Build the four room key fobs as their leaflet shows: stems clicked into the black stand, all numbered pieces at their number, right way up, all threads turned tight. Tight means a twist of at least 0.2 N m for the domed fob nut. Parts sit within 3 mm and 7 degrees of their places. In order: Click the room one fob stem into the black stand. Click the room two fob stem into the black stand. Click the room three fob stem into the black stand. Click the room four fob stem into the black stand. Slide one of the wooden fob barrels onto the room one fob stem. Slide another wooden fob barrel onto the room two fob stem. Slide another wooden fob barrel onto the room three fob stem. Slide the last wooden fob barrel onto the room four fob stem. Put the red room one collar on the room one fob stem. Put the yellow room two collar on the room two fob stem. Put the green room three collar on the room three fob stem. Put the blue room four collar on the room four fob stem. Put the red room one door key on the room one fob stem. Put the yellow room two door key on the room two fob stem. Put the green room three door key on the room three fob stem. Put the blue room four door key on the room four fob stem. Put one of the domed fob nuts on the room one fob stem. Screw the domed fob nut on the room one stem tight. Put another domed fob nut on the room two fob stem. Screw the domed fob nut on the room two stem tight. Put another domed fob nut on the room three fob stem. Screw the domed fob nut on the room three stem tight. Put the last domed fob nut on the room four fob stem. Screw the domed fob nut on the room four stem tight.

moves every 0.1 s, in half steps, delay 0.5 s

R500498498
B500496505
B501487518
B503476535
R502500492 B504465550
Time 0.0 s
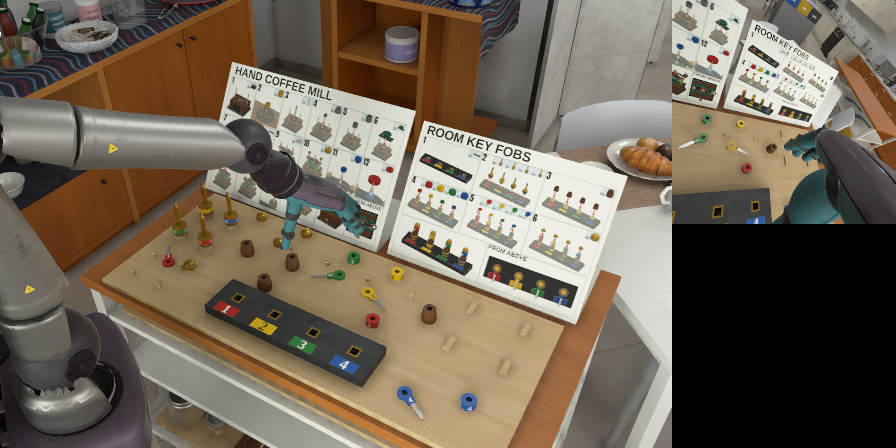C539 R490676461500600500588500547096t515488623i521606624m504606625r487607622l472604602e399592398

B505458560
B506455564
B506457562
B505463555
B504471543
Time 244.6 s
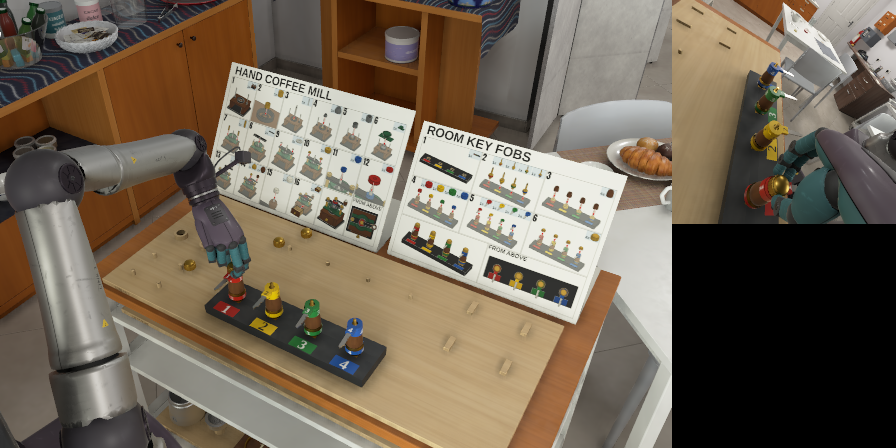C539 R448714484500600499558500419020t510528624i524562625m506564625r490543556l478542550e401630428

R498498498500412500500l500499502
R498498498500446500500t501501500r500500502l501499503
Rr500500502l500500502
hold
Rr500500502l500500502
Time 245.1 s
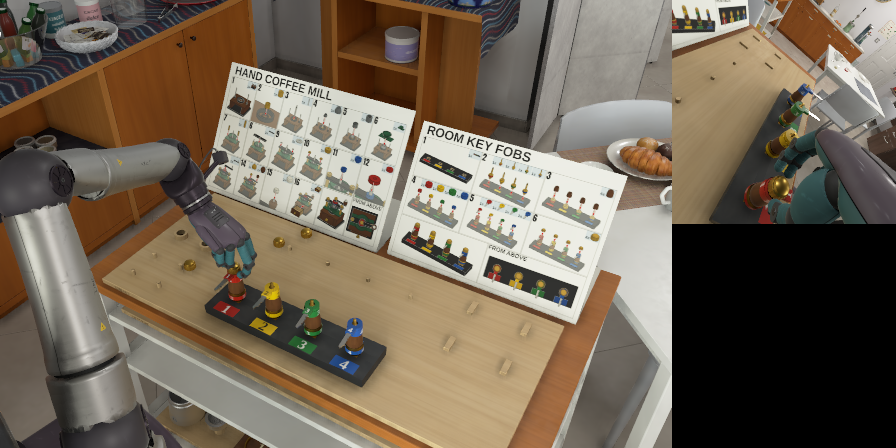C539 R448714484500600500591500459030t514524624i524569625m506569625r490541560l478540555e402622414

Rr500500502
Rt500505500i500497501m500495500r500499502
hold
Rt500505500i500496500m500495500
R500498498502502500500t501500500i500494500m500495500
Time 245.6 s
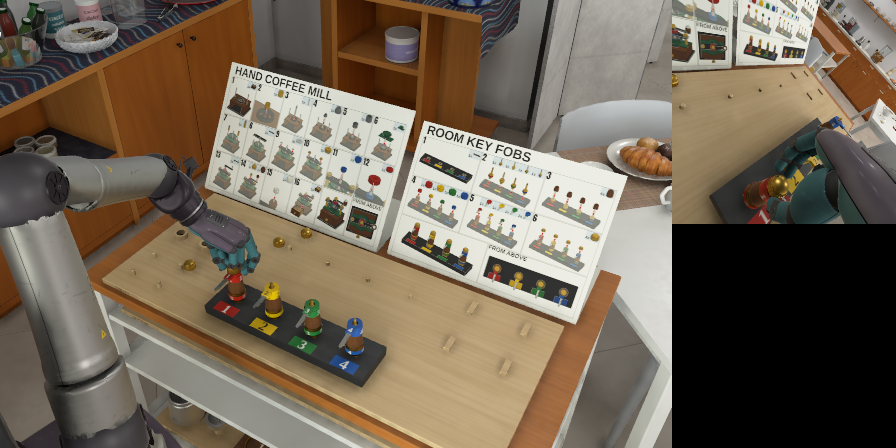C539 R448714484500600499599500489029t515525624i524569625m506569625r490541564l478539559e405619409

Rt501509498i499496499m500497499r500500499l501501499
Rt502520493i499491497m500492496r500500497l501501498
R500500498500504500500t502525491i498491496m500491495l501500497
R502500498500518500500r500500497l501500497
R502498498500532500500t503527490i498488496m499487495r500500497
R502498498500544500500t504530488i498486495m499485493l501500497
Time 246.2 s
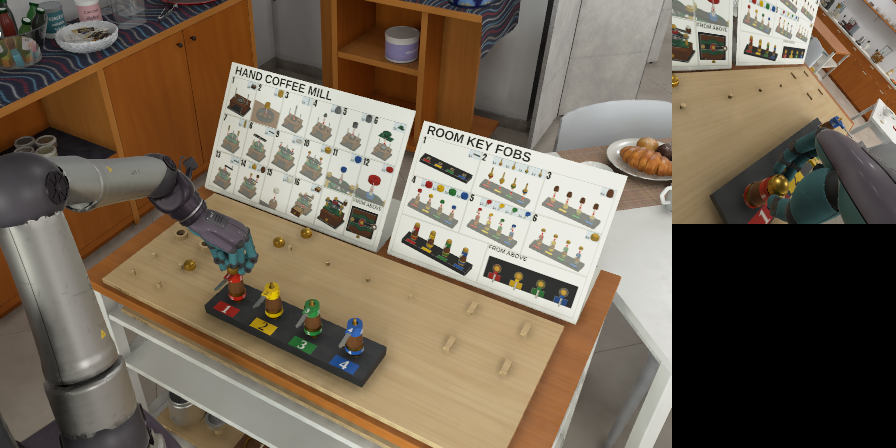C539 R448714484500600500599500489021t515527625i524563626m506563626r490540566l478539560e405619408

R502498496500550500500t506532486i498485495m499484493r500500497
R502498496500552500500t508532487l500500498
R502498496500552500500t509530488i498488496r500501497l500500498
R502498496500552500500t511529489i498490496m498485493
R500498494500550500500t512526491i498492498m498487495r500501498l500501498
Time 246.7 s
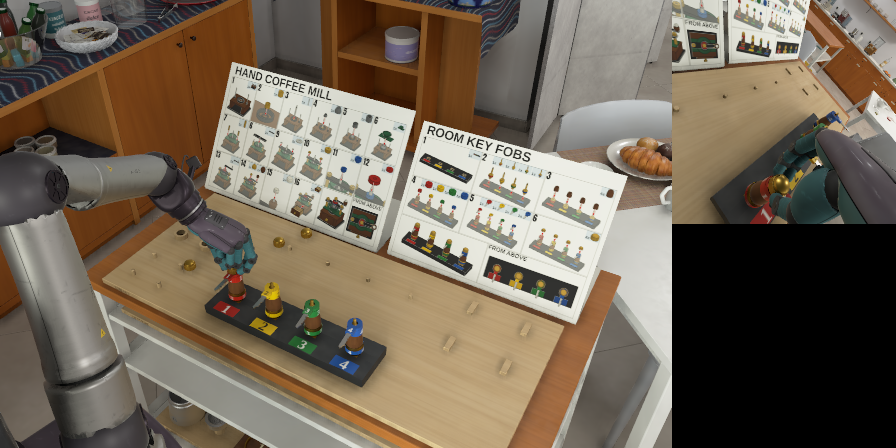C539 R448714484500600500597500477017t512530624i524562625m506563625r490540562l479539556e403621412

R500498494500546500500t513523492i498494498m499488495r500501498
R502498496500544500500t513521493m500490496
R504498498500542500500t512520494m500492497r500501499l500501499
R504498498500540500500t511519494m500493497r499502499
R502498496500528502500t507518494i498493498
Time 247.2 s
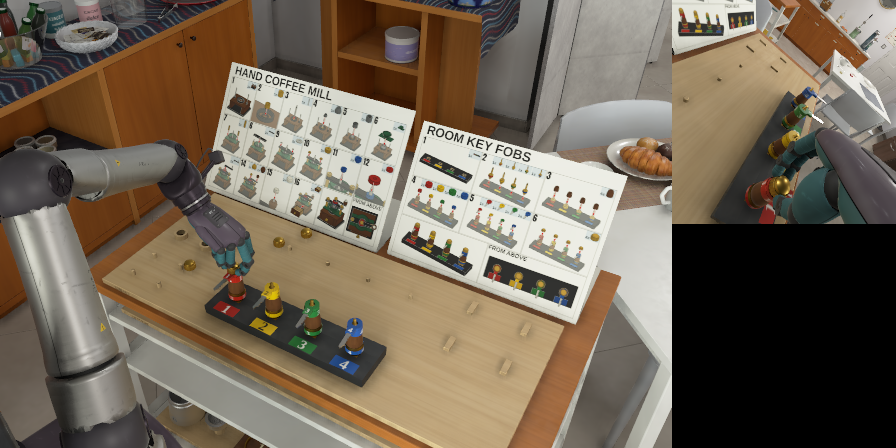C539 R448714484500600500582500443016t509530624i525560624m506563625r490541558l479539553e401626421

Rt507519494m500491496l500501500
R502498496500506500500t507521493m499490496
Rt507523492i498491497m499489495
hold
hold
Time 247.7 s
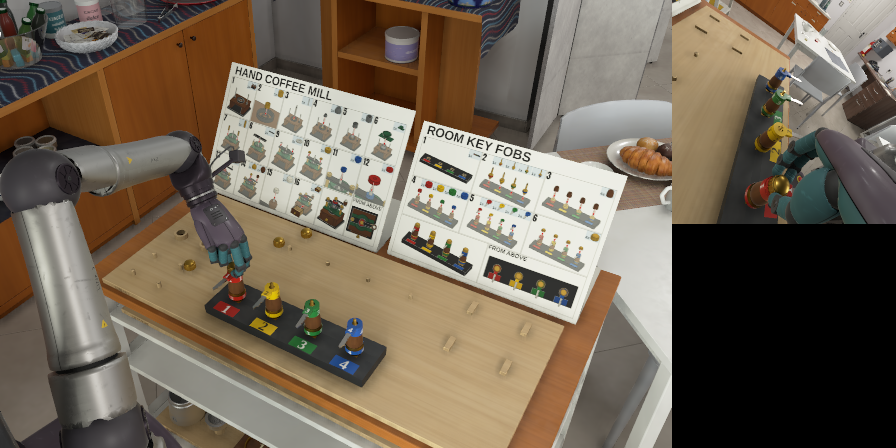C539 R448714484500600500561500420018t514530624i524561625m506563625r490542556l478541551e401630428

Rt504512497i499496499m500494498
Rt501500500i500501500m500500501
Rt500498500i500502500m500502500
Rt500496500i500504500m500504500
Rt501496500i500505500m500505500
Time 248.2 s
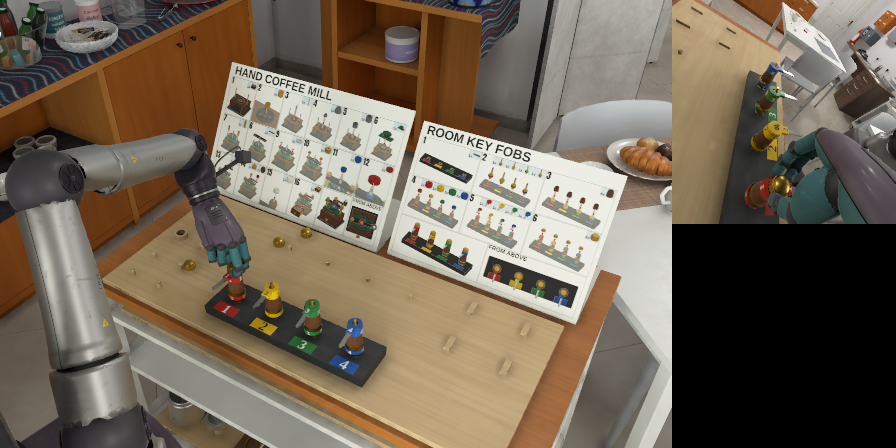C539 R448714484500600500557500418018t514529624i524561625m506563625r490543556l478542551e401630428

R500500498m500503500
Ri500503500m500502500r500499501l500499501
Rt500500499i500502500r500499502l500500503
Rt500501500r500498506l500499504
Rm501501500r500499504l501497504
Rr500499507l501498505
hold
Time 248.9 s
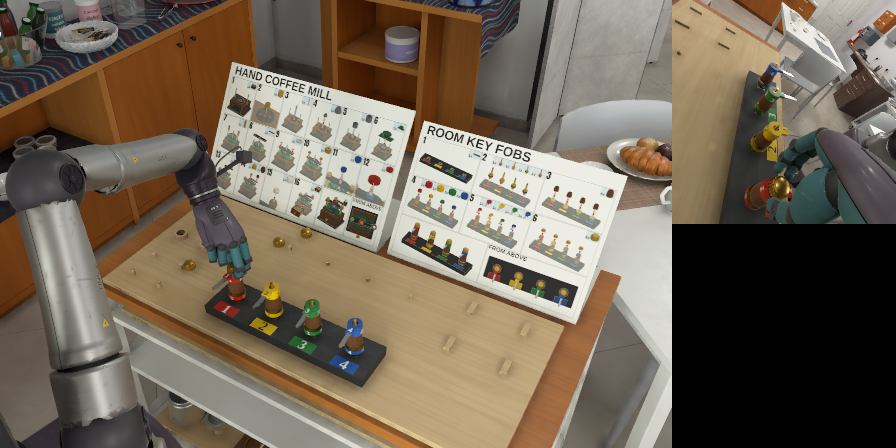C539 R448714484500600500557500418029t515524624i524567625m506568625r490543556l478542551e401630428

hold
R500498496500480500500r500500502l501500502
R500498496500458500500
R498498496500424502500
R498498498500404500500
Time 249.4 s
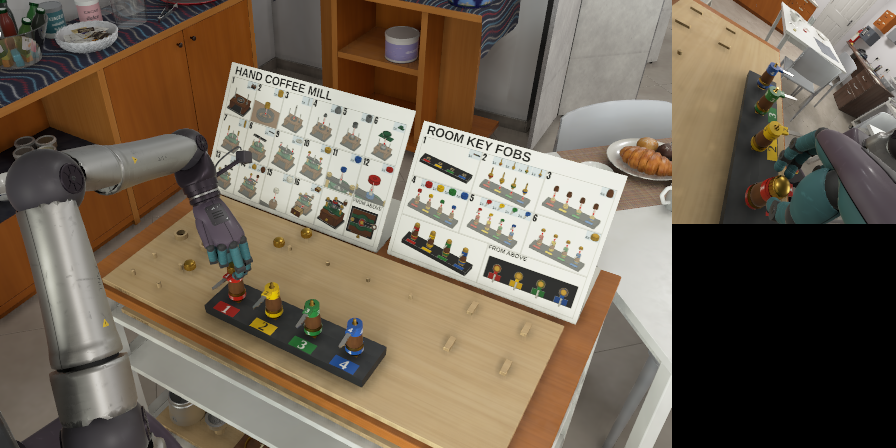C539 R448714484500600500557500418029t515525624i524569625m506569625r490541563l478539557e401630428

R498498498500422500500
hold
hold
hold
hold
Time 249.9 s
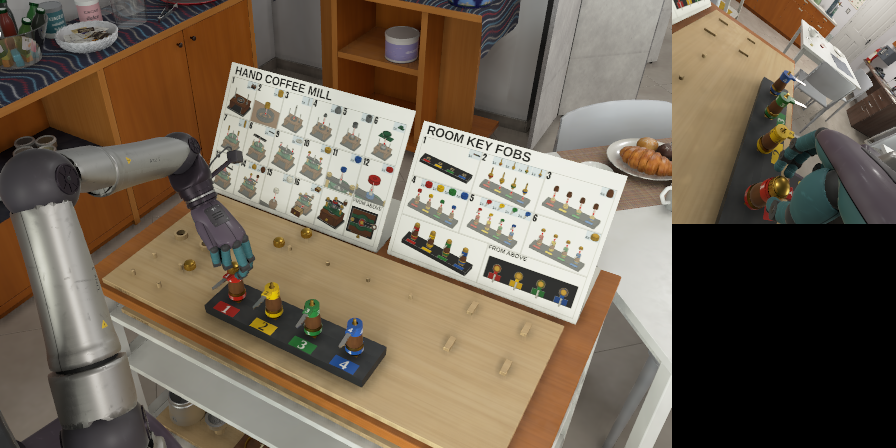C539 R448714484500600500578500438029t515525624i524569625m507569625r490541566l479539560e401625420

hold
Rt500505500i500496500m500495500
hold
Rt500505500i500496500m500495500
R500498498502502500500t500500499i500496500m500495500
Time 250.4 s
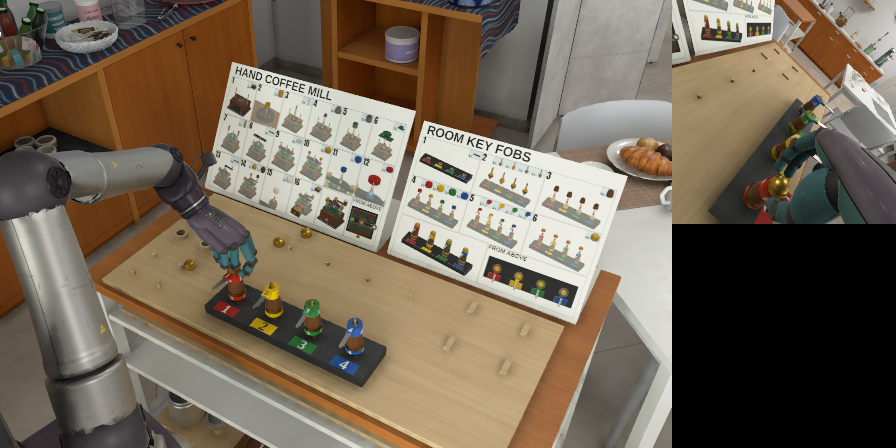C539 R448714484500600499592500460029t515525624i524569625m507569625r490541566l479539560e402623416

Ri500496500
R502498496500504500500t501507499i499499500m500498499
R500498498500516500500t502521495i498494498m499493497r500500498l500500498
R500500498500528500500t503532489i498488496m499488494r500500497
R502500496500540500500t504534485i498485494m499485492l501500497
R502498496500548500500t505534486i498484494m499483492r500500497l501501497
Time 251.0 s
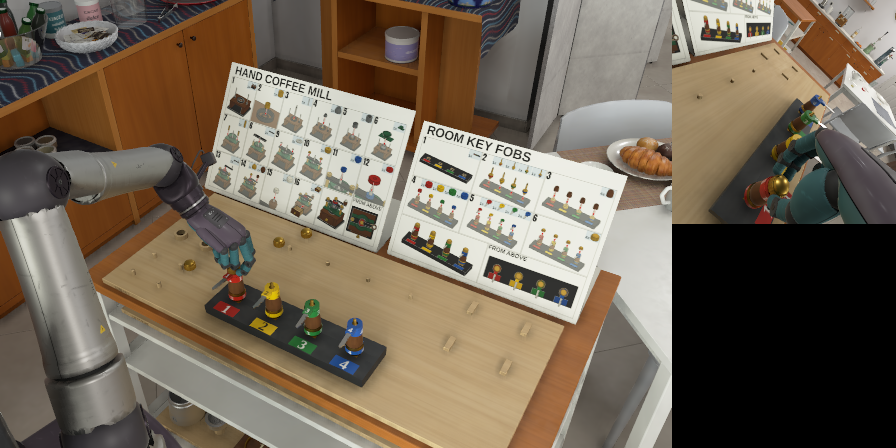C539 R448714484500600500592500460021t515527624i524563625m507563626r490541566l479539560e402623416

R502498496500552500500t507533486i497486494r500500497
R502498494500552500500t509532487i497487495l501500498e492528544
R500498494500548500500t511530488i497489496m499484493r500500497l500500498
R500498494500540500500t512529489i498490497l500500498
R498498494500528500500t509527490i498491497m500485494r500501497l500500498
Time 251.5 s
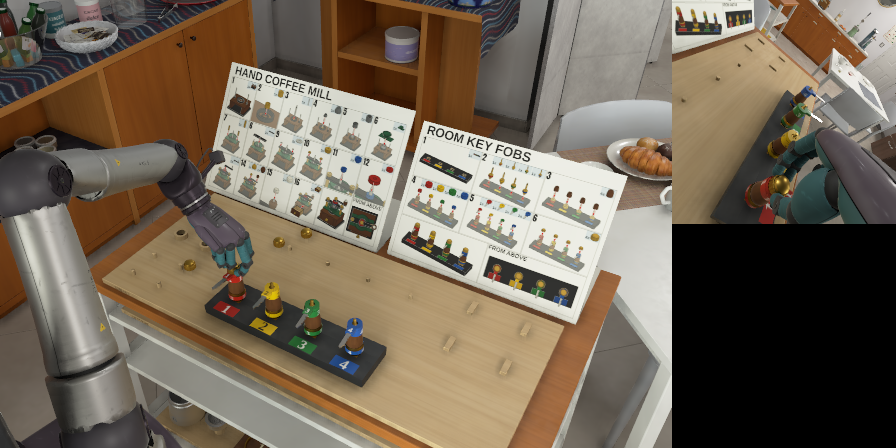C539 R448714484500600500581500442017t511531624i524561625m506564625r490540563l479539557e401625421

Rt508526491i498491497m501486494r500501497l500501498
Rt508524491
Rt508523492i498492497m500487495r500501498
Rl500501499
Rt507522493r500501499
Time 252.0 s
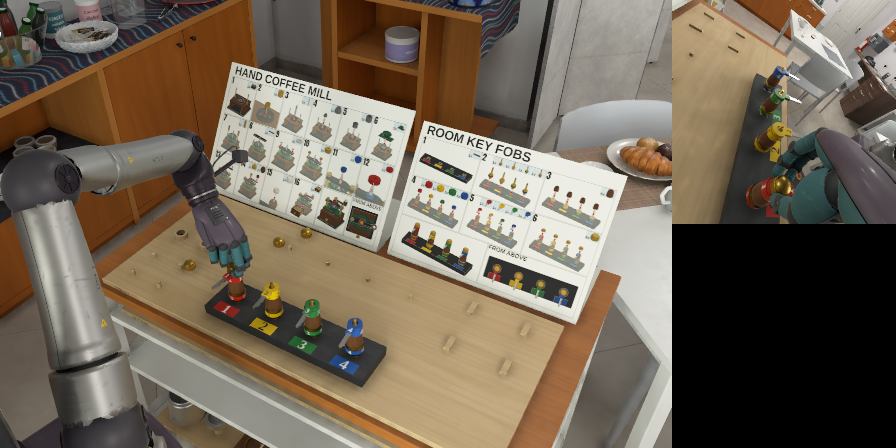C539 R448714484500600500559500419017t513530624i524560625m505563625r490541559l479540553e400630428

Rt504511497i499496499m499494498
Rt499500500i500499500m500499500r500499501l500499501
Rt500498500i500502500m500502500
Rt500496500i500504500m501504500
Rt501495499i500507500m500506499r500500502l501500502
Rt502496499i500507500r500500504
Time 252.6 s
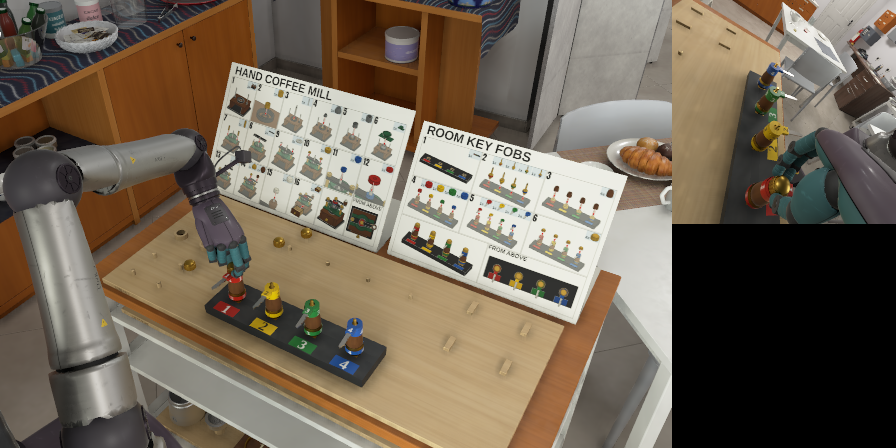C539 R448714484500600500557500418018t513530624i524561625m507563626r490542556l478541551e400630428

Rt502499500i500504500m499502500r500499503l501499505
Rr500500502l500499503
Rr500500502l500500503
Rr500500502l500500502
Rr500500502
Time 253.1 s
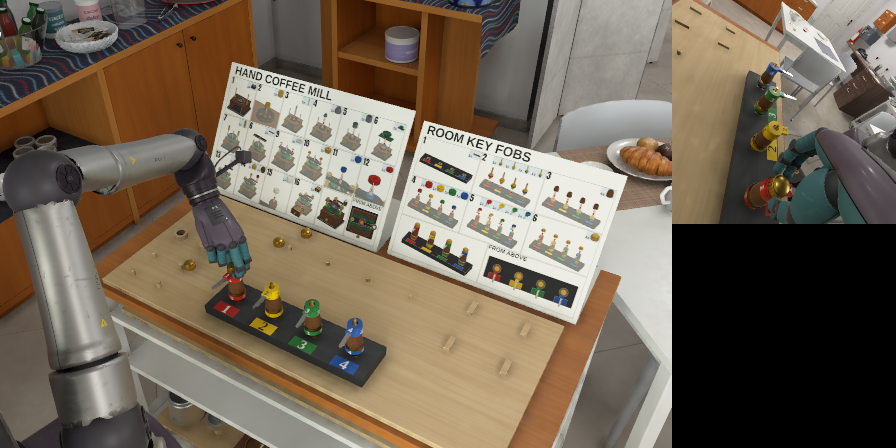C539 R448714484500600500557500418030t513524624i524567625m507569625r490541559l478540553e400630428

Rr500500502l500500502
Rr500500502
Rr500500502
Rr500500502l501499501
hold
R500498496500496500500
R500498496500476502500
R500498496500452502500
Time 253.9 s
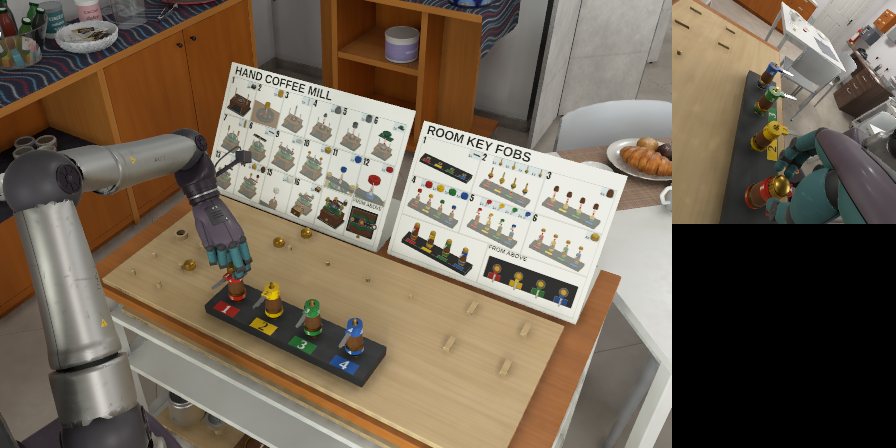C539 R448714484500600500557500418030t515524624i524569625m506569625r490540565l479539560e400630428

R500498498500422500500
R500498498500402500500
R498498498500390500500
R498498498502384500500
R498498498502384500500
R498498496502390500500
R498498496502422498500
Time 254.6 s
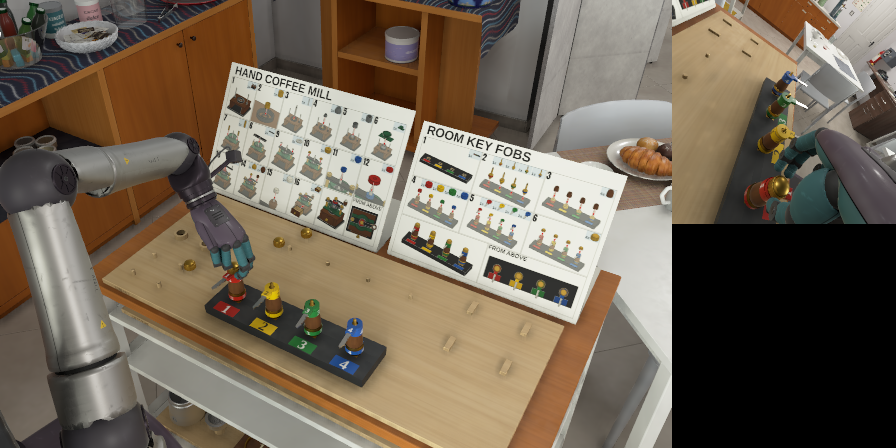C539 R448714484499600500580500440030t515524624i524569625m506569625r490540566l479539560e400625420

R498498498502458498500
hold
R500500498
hold
hold
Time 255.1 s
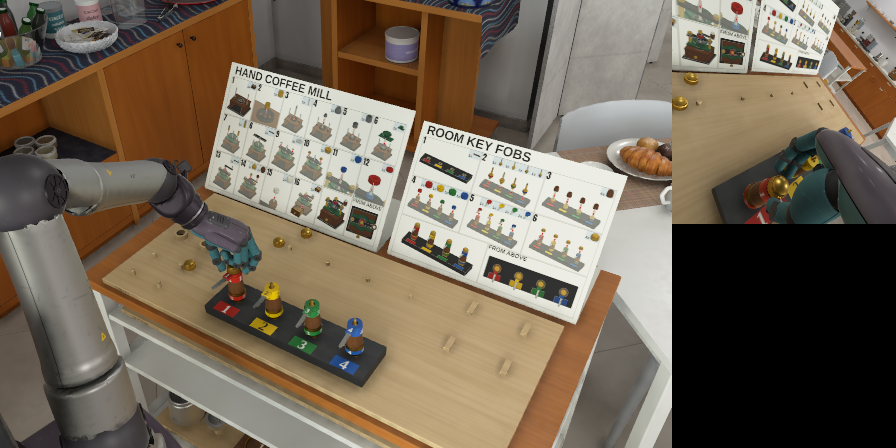C539 R448714484499600499598501518030t515524624i524569625m506569625r490540566l479539560e408616400

Rt500505500i500491501m500495500
R500498500500502500500
Rt500505500i500495500m500495500
Rt501500500i499498499m500494500
R500500498500502500500t502510497i499493497m500496498r500500499l500500499
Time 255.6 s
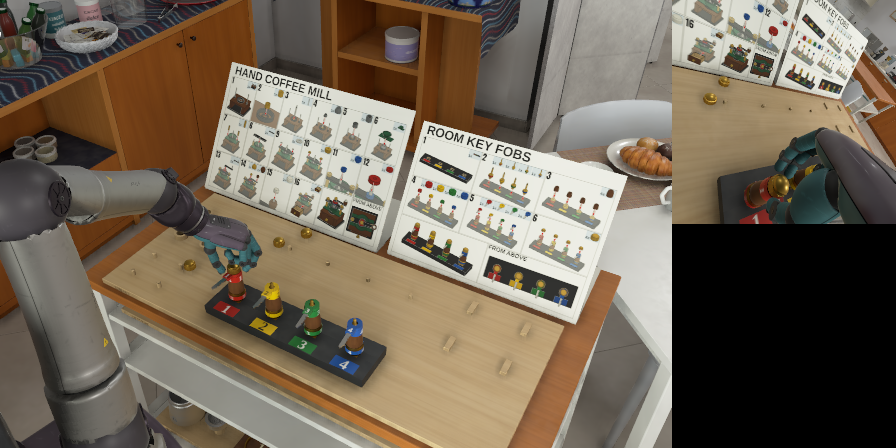C539 R448714484500600500596500529030t515524624i524569625m506569625r490540566l479539560e409615399

Rt503520493i498487496m500492496r500500497l500500497
Rt502525492i498486496m499491495l501500497
R500498498500504500500t502523492r500500497
R502498498500518500500r500500497l501501497
R502498496500536500500m500491496
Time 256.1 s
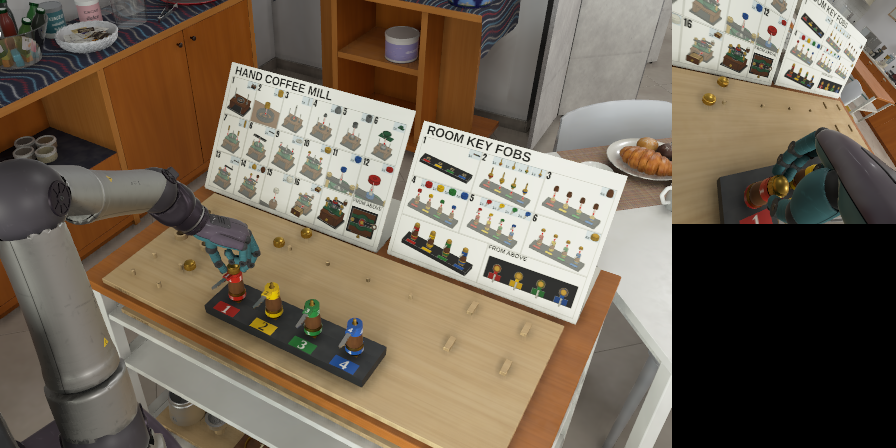C539 R448714484500600500596500528021t515527625i524563626m506563626r490540566l479539560e409616399

R502498496500554500500r500500497
R502498496500566500500t504523492i497487495r500500497l500500498
R502498496500572500500
R502498496500568500500t507525491i497487495m500490496r499501497l500500498
R500498494500548500500t510527490i497487495m500488495l500501498
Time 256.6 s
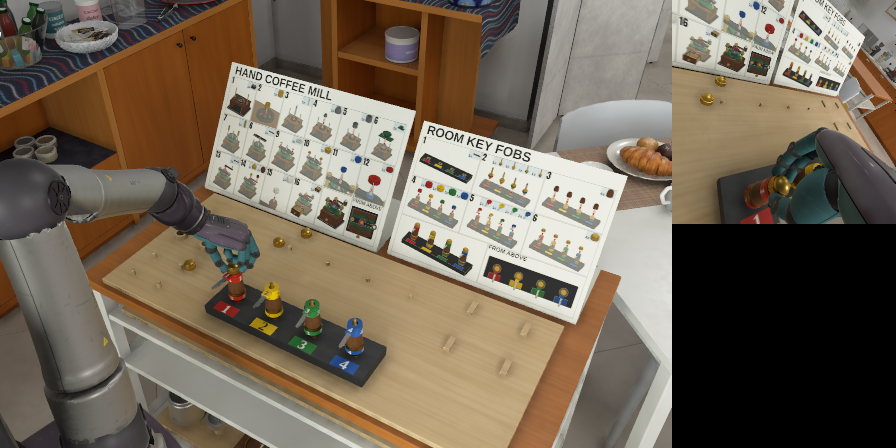C539 R448714484500600500598500522017t514530624i524561626m505562624r490540562l480539556e408616402

R500498494t513527490m499487494
Rr500501499l500501499
Rt515525491i497489496m499487495l500501499
Rt516524492r500502499
Rm500489496
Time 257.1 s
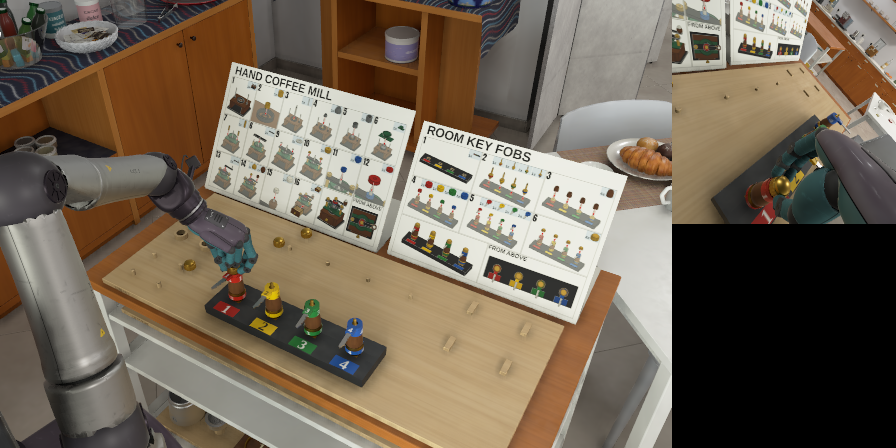C539 R448714485500600500597500475016t507530623i524559625m506564625r490541558l479540553e402621413

Rt508512497i498494498m500494498r500501500
Rt499500500i500499500m499500500r500499501
Rt499498500i500502500m499502500
Rt500496500i500504500m500504500r500499500
Rt503495500i500508499m500507500r500499502l500499502
Rt506496500i500509499m501503500r500498503l500499503
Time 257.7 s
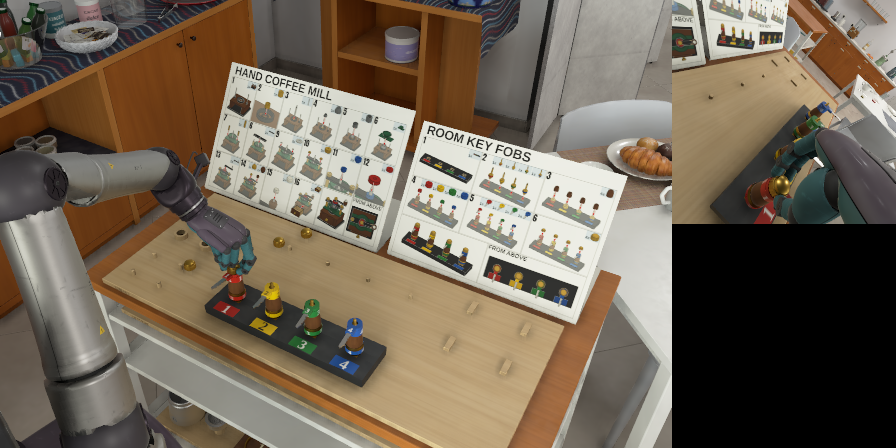C539 R448714484500600500595500469016t508530623i525559625m506563625r490543556l478541551e402621413

Rt506498501i499506500r500499506l501497504
Ri499502500m501500500l501499505
Rt503501501r500500503
Rr500500502l500500503
Rr500500502
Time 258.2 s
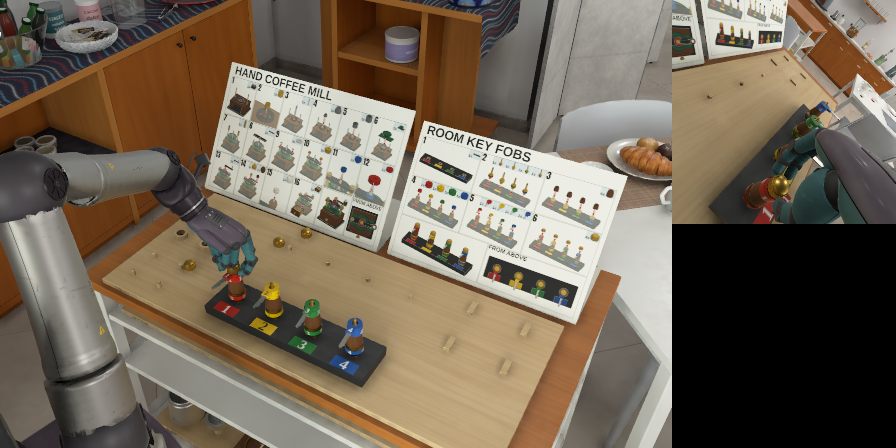C539 R448714484500600500595500469029t510525624i525567625m506569625r490541558l478541552e402622414

Rr500500502l500500502
Rr500500502
hold
hold
Rt500495500i500504501m500505501
hold
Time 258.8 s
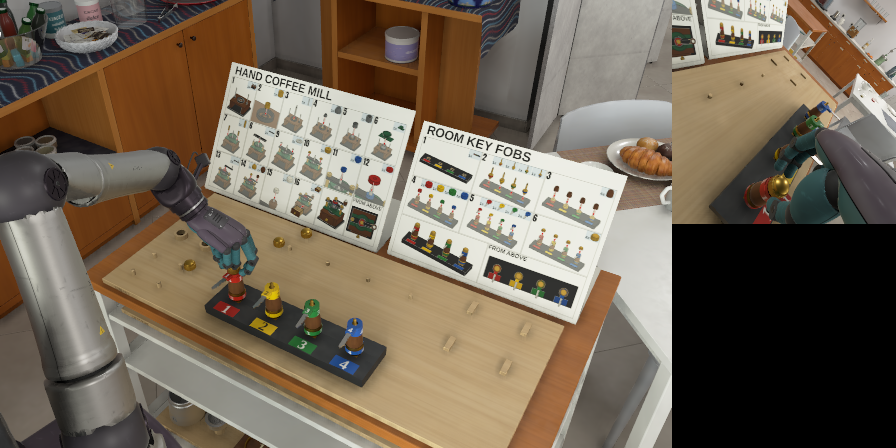C539 R448714484500600500595500469030t515525625i524570625m507569625r490540565l479539559e402622414

Rm500504500
R500496498
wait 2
R502492496
R502480496
R492466506500496500500
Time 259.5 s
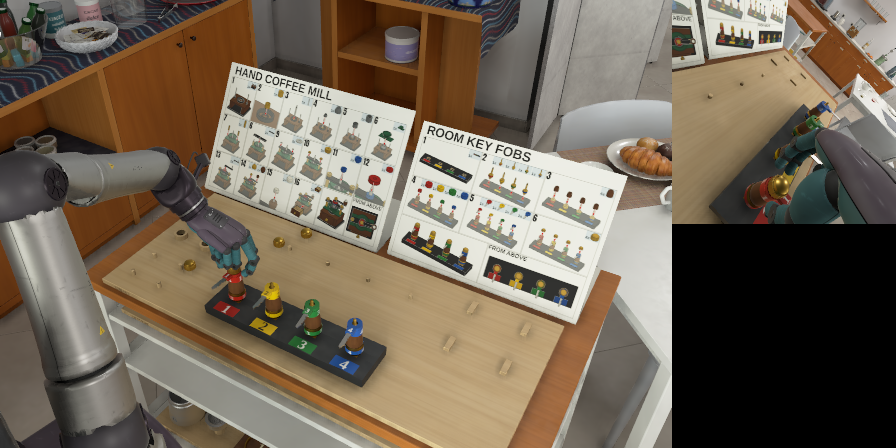C539 R448714484500600500595500469038t514520625i524573626m507574625r490540566l479539559e402622414

R475454523500484500500
R456458538500464500500
R446472550500440500500
R442490551500424500500
R444504550500414500500
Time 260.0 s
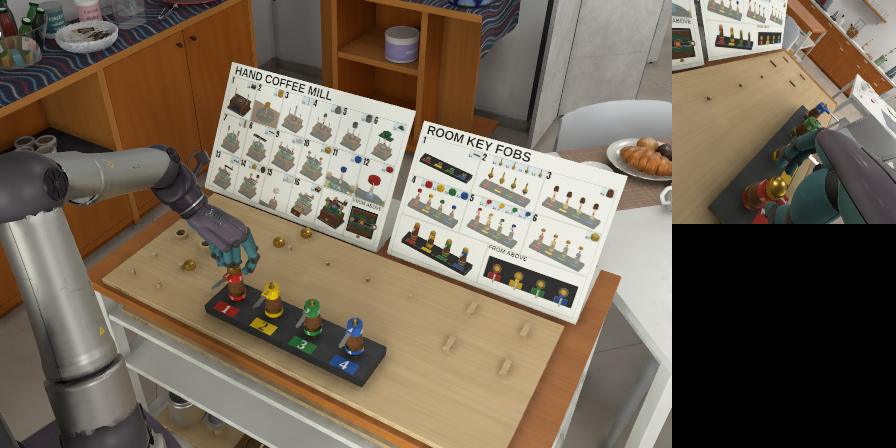C539 R448711484500600500595500469039t514520625i524573626m507574625r490540566l479539559e403621412

R448512546500412500500
R452518542500410502500
R456522540502410502500
R458526536502408502500
R460530534502408500500
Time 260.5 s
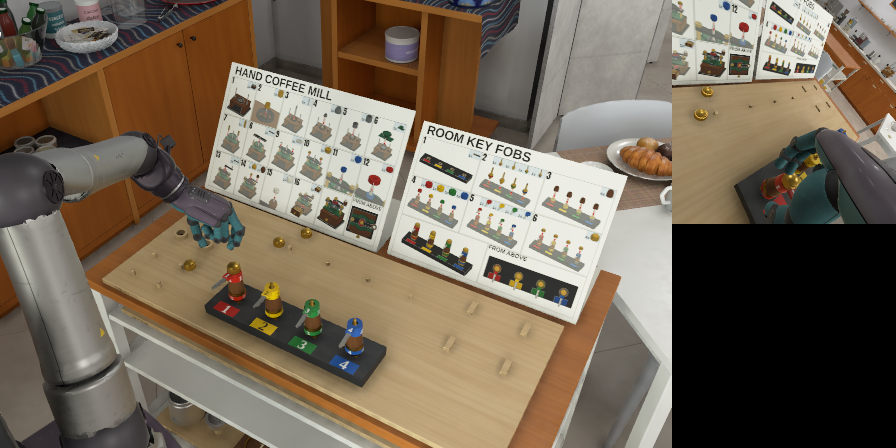C539 R437706495500600499599500512039t515520625i524573626m507574625r490540566l479539559e404619408

R460534534502410500500
R462542534502410500500
R462550534502410502500
R465560532502416502500
R469572531502424502500
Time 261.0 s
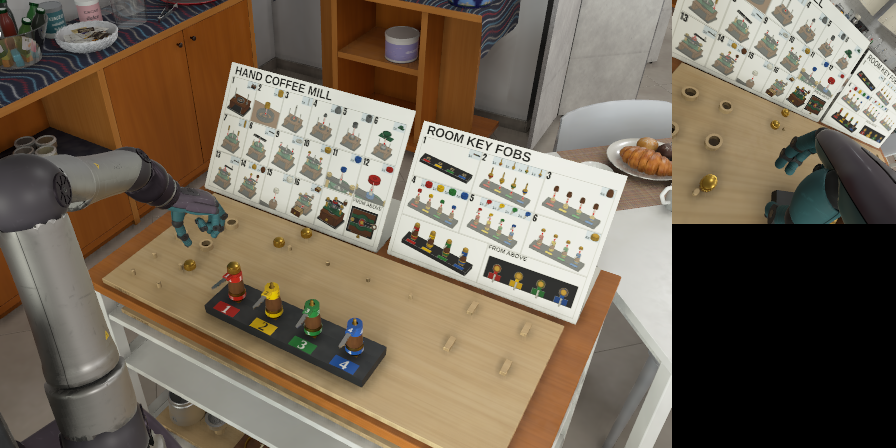C539 R427712504500600499570501572039t515520625i524573626m507574625r490540566l479539559e408617404

R475570525502442502500
R485558515
R494538506
R498520498502496502500
hold
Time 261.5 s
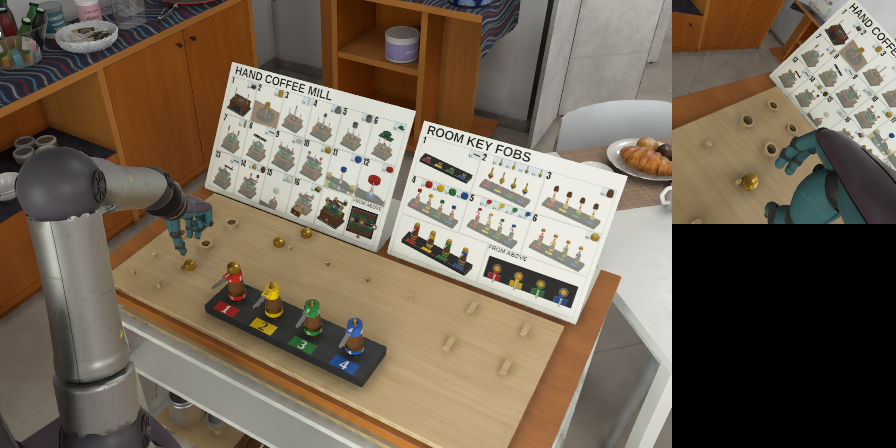C539 R419723511501600499512501599039t515520625i524573626m507574625r490540566l479539559e419619413

hold
hold
hold
R502510498
R502520500
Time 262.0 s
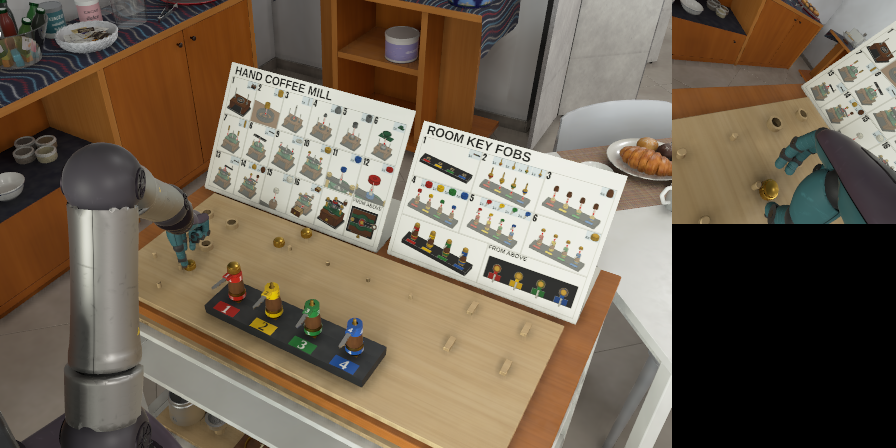C539 R417732514500600500497500600039t515520625i524573626m507574625r490540566l479539559e426622419

R502528500
R502528500
R502522498
R502516498
R500510498
hold
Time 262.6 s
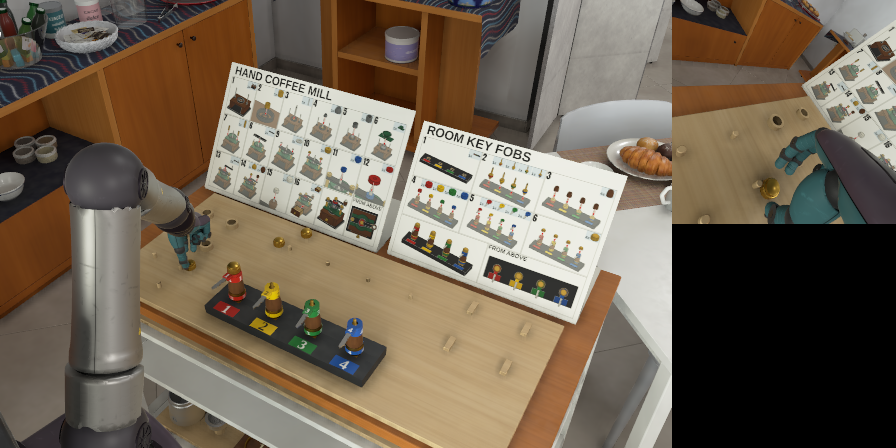C539 R417734514500600500498500600039t515520625i524573626m507574625r490540566l479539559e426623421

hold
hold
Rt500507500i500493500m500495500
hold
Ri500493499m500495500
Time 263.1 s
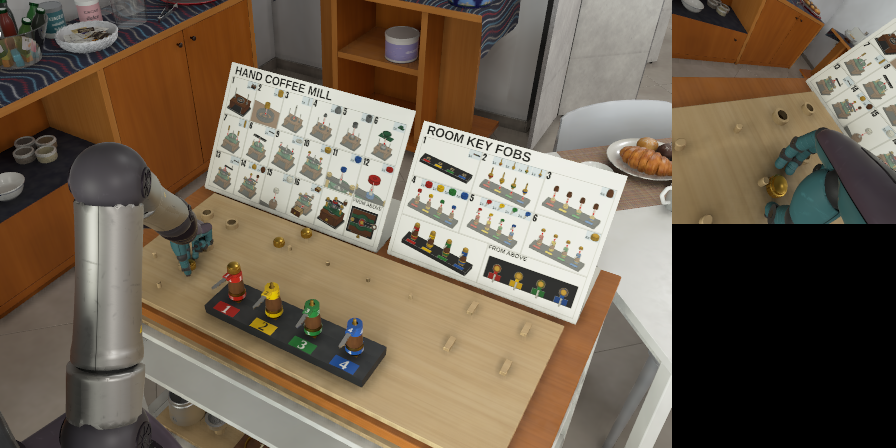C539 R417738514500600500498500600039t515520625i524573626m507574625r490540566l479539559e425625423

Rt500506500i499491499m500495500
Rt500505500i499492499m500495500
Rt500505500m500495500
Rt501501499i500501500m500495500
Ri500501500m500495500
Rt501506498i500497499m500499499
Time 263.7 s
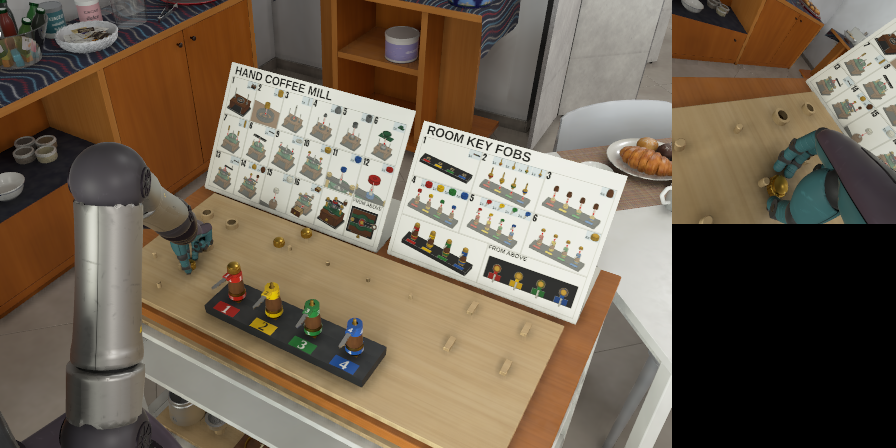C539 R417738514500600500498500600025t515527625i524566625m507568625r490540566l479539559e425625423

Rt501514497i499493498m499497498r500500498l500500499
Rt501521495i499491498m499494497r500500497l501500497
Rm499493497
R500490496t501519494i498490497m500492497r500500497
R500478496m500491497r500500497l501500498
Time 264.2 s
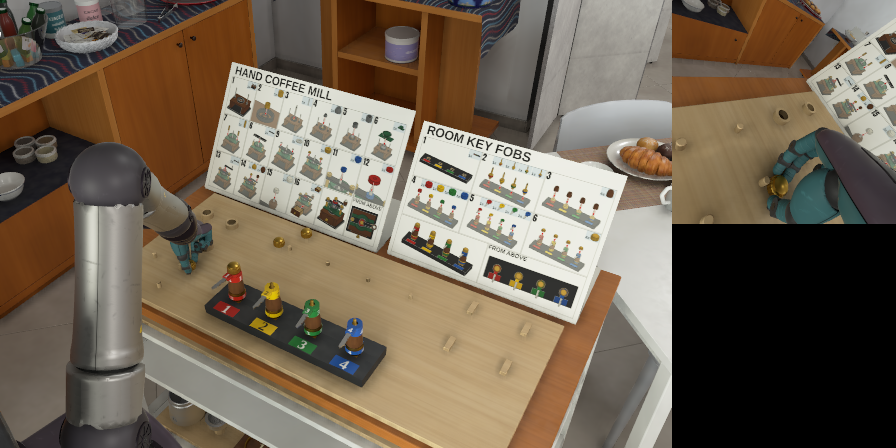C539 R417738514500600500498500600021t515527624i524564625m507563626r490540566l479539559e425625423

R504456494500492500500l500500498
R513430489500476500500m500491496r500500497l500500498e554482454
R523414481500460500500l500500498e579484441
R531414475500444500500r500501497l500501498e591492440
R533422471502432500500e588500448
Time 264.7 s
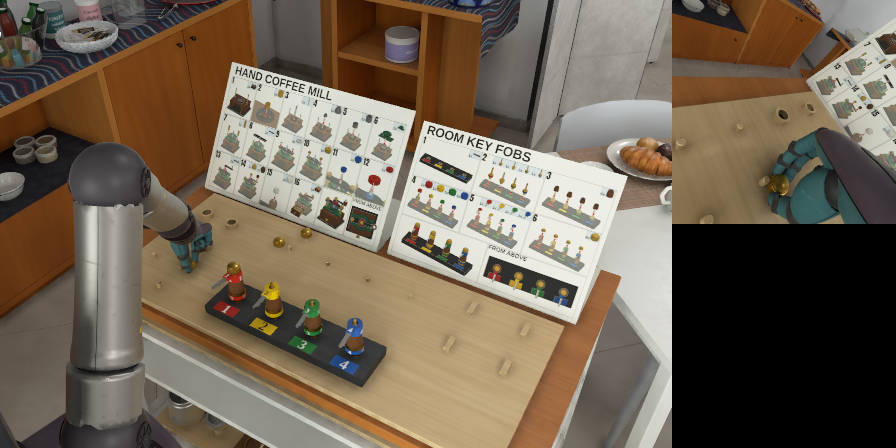C539 R417737514500600500498500600018t514531624i524563626m506563625r490540562l479539556e426624423

R537430468502422502500e590508458
R542432462502414504500r499501499l500501498
R548440458500408504500
R552446456500406502500
R552454456500406502500i499490497r500501499l500501499
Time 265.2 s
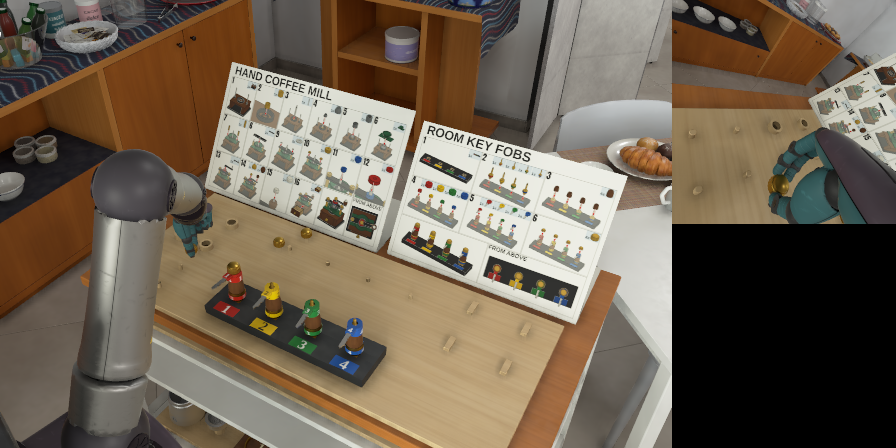C539 R422722510501600499468501595018t514530624i523563625m507563625r491541558l479540553e440622412

R554460454500406502500
R556468452500406502500
R558474451498406500500
R558480449498406500500
R560484449498406500500
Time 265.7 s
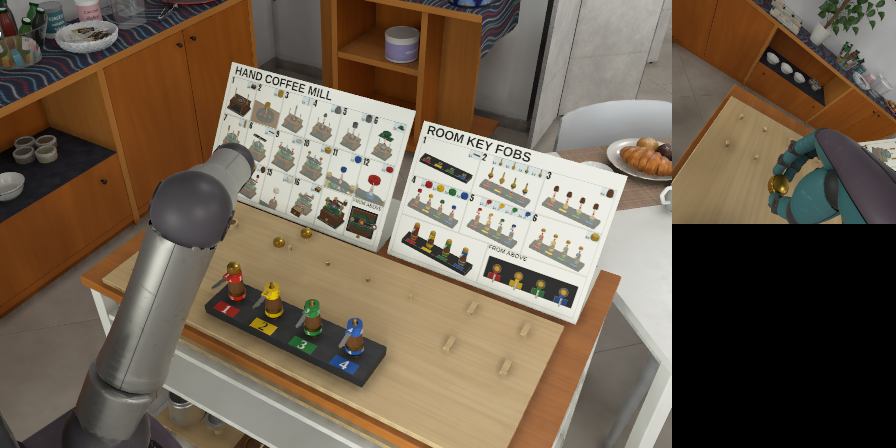C539 R431710502501600500417500555018t514530624i524563625m507563625r490542557l478541551e458627407

R562490447498406500500
R565494445498406500500
R569498441498406500500
R573504437498408500500
R577512433498416498500
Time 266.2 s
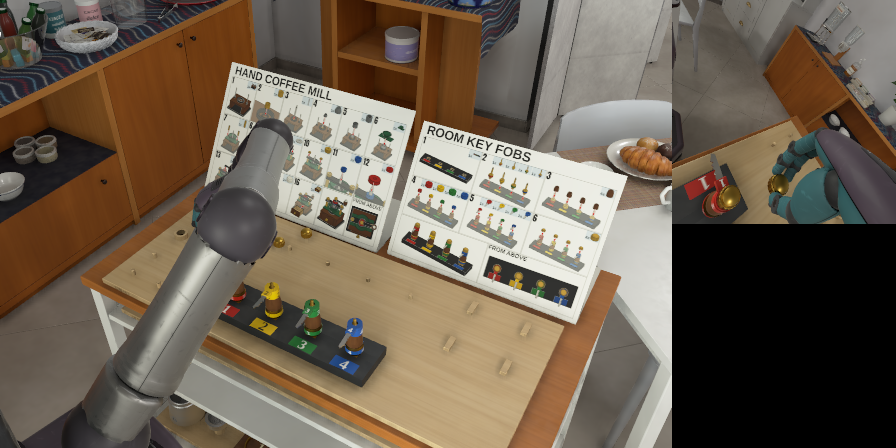C539 R443704492500600501401500488017t514530624i524563625m507563625r490542556l478542551e469635412

R581520432498426498500
R565526443498448498500
R540530464
R519526483
hold
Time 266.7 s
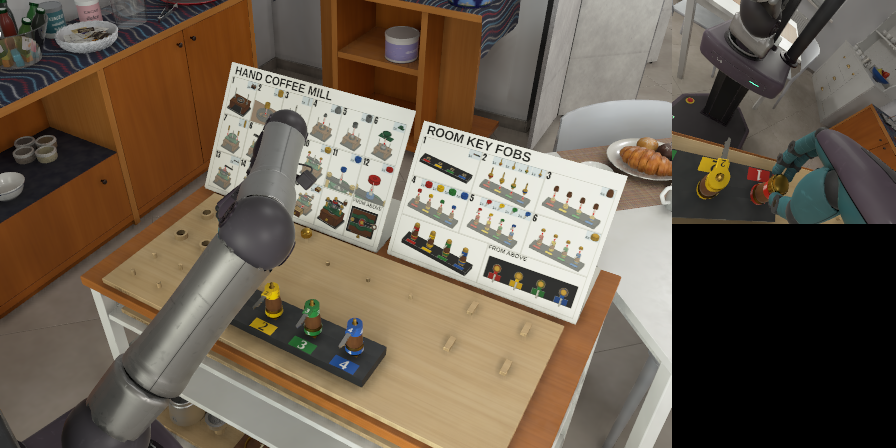C539 R458704480499600501430500428017t514530624i524563625m507563625r490542556l478542551e474641414

R502504496
hold
hold
R500506496
R500512498
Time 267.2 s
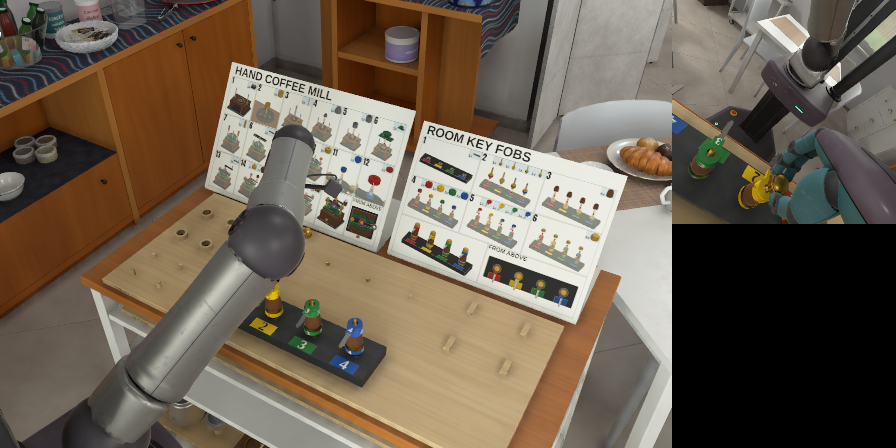C539 R467709472500600501448500415017t514530624i524563625m507563625r490542556l478542551e476642412

R500516498t503518494i498489496r500501500
R500514498
R500512498
R500510498
hold
hold
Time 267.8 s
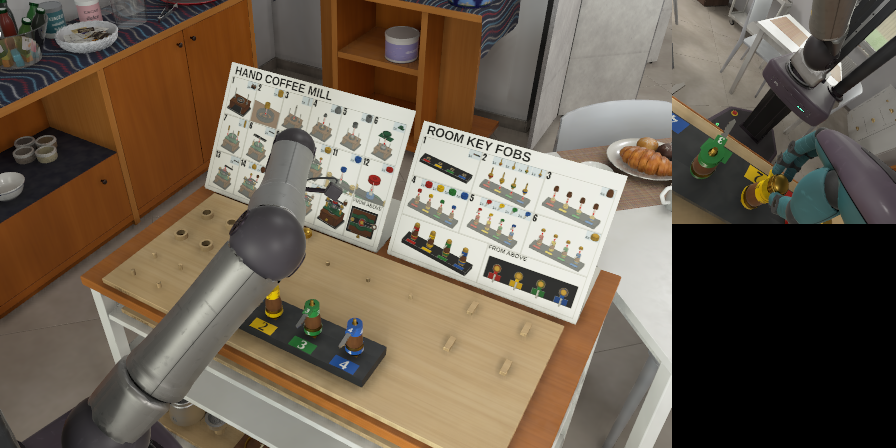C539 R467711472500600500448500415017t514530624i524562625m507563625r490542556l478542551e477642412

R502500496
hold
hold
R500500496500530500500
R500500496500564500500
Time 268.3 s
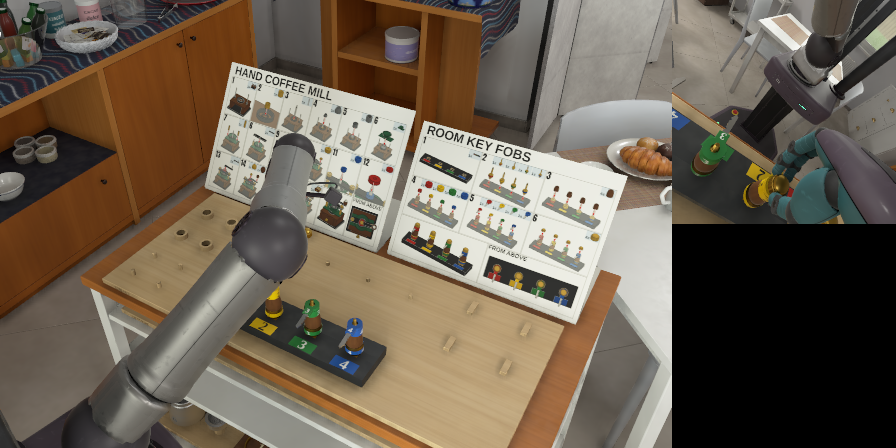C539 R467713472500600500448500415017t514530624i524562625m507563625r490543556l478542551e477643412

R500500496500600500500
R500500496500624500500
R500500496500638502500
R500500498500644502500
R500500498500644502500
R500500498500644500500
R500500498502646500500
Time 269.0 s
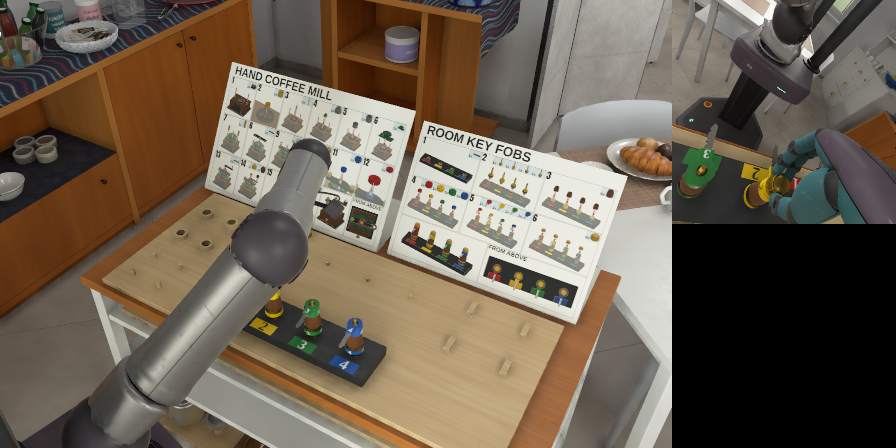C539 R467713472501600500414501449017t514530624i524561625m507563624r490543556l478542551e477640405

R500500498502646500500
R500500498502646500500
R500500498500642500500
R500500498500626500500t504520494m499492497
R500500496502608498500
